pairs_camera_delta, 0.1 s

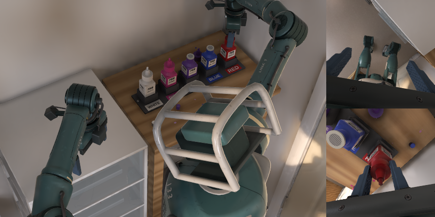R 236 -244 1808, -2 65 76, 8 -76 65, 35. L -184 111 1286, -3 64 77, 45 -68 59, 110. Base. Camera 1336, 3 -64 -77

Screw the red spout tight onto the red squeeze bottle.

R: position x=-1 y=+0 z=+0 rotation rx=+0.2 ry=+0.5 rz=+0.7 grip=-11 | L: position x=+0 y=+0 z=+0 | base forward=+0 left=+0 turn_left=+0.0
